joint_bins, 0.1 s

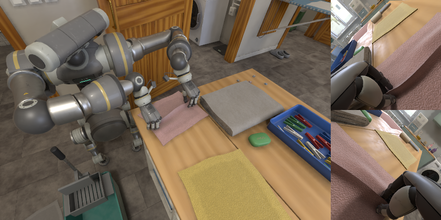R joints 143 -7 -94 103 -118 88 -81, 597 206 16, 0 0 -100, 98 22 0, 5, tips 12 25 105, 18 43 106, 3 43 106, -10 39 103, -24 39 92. L joints -44 72 93 139 66 -68 49, 554 396 16, 0 0 -100, -97 -22 0, 9, tips 12 -24 105, 18 -47 106, 3 -45 106, -11 -39 103, -23 -42 92. Torso joints 66. Camera 982 64 563, -60 30 -74, 44 90 0

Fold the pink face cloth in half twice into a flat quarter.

128 128 128 128 128 128 128 0 129 136 125 127 125 127 128 128 127 128 128 128 128 128 128 128 128 128 128 128 128 128 0 128 128 128 128 128 128 128 129 128 128 128 128 128 128 128 128
